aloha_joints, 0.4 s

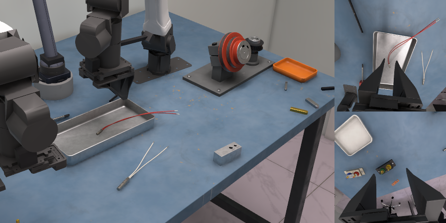R joints 0 26 73 82 88 4, 397 -294 121, -2 3 -100, 7 100 3, 75. L joints 59 12 99 68 88 -29, 223 58 85, -1 -3 -100, 100 3 -1, 26. Camera 1141 -587 751, -64 55 -54, 62 78 5
[1.036, 0.210, 1.729, 1.182, 1.544, -0.503, 0.35, -0.005, 0.449, 1.277, 1.435, 1.544, 0.067, 1.00]

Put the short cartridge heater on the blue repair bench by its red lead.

[1.109, 0.249, 1.806, 1.083, 1.546, -0.631, 0.35, -0.005, 0.449, 1.277, 1.435, 1.544, 0.067, 1.00]
